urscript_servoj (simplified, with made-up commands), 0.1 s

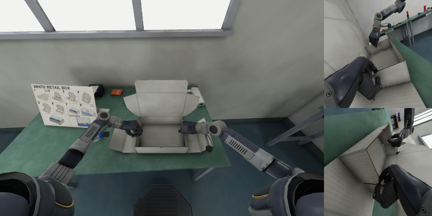R joints 70 53 -105 96 74 -39 -76, 477 -151 815, 51 -1 -86, 3 100 0, 0, tips 18 35 105, 20 52 106, 7 45 63, -10 43 56, -22 42 51. L joints 56 43 -76 66 102 -80 -77, 442 149 809, -19 -38 -90, -22 91 -34, 0, tips 17 -38 105, 19 -52 108, 6 -45 63, -10 -43 56, -22 -43 50. Torso joints 589. Base. Head 0 48. Camera 110 -1 1448, 67 0 -74, 0 -100 0
right: servoj([1.2222, 0.9208, -1.8399, 1.6828, 1.2908, -0.6857, -1.3347])
right: rq_move(255)
right: set_thumb([0.018, 0.035, 0.105])
right: set_index([0.020, 0.052, 0.106])
right: set_middle([0.007, 0.045, 0.063])
right: set_ring([-0.010, 0.043, 0.056])
right: set_little([-0.022, 0.042, 0.051])
left: servoj([0.9762, 0.7475, -1.3299, 1.1464, 1.7739, -1.3983, -1.3388])
left: rq_move(255)
left: set_thumb([0.017, -0.038, 0.105])
left: set_index([0.019, -0.052, 0.108])
left: set_middle([0.006, -0.045, 0.063])
left: set_ring([-0.010, -0.043, 0.056])
left: set_little([-0.022, -0.043, 0.050])
set_torso([0.589])
set_base([0.000, 0.000, 0.0000])
set_head([0.0005, 0.8389])

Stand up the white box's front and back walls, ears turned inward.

right: servoj([1.2290, 0.9842, -1.8061, 1.7634, 1.3139, -0.7381, -1.2558])
right: rq_move(243)
right: set_thumb([0.018, 0.030, 0.106])
right: set_index([0.019, 0.056, 0.106])
right: set_ring([-0.011, 0.043, 0.055])
right: set_little([-0.022, 0.041, 0.051])
left: servoj([0.9681, 0.7433, -1.3270, 1.1233, 1.7814, -1.4031, -1.3505])
left: set_thumb([0.020, -0.052, 0.098])
left: set_index([0.022, -0.037, 0.097])
left: set_middle([0.006, -0.045, 0.062])
left: set_little([-0.022, -0.042, 0.051])
set_base([0.000, 0.000, -0.0001])
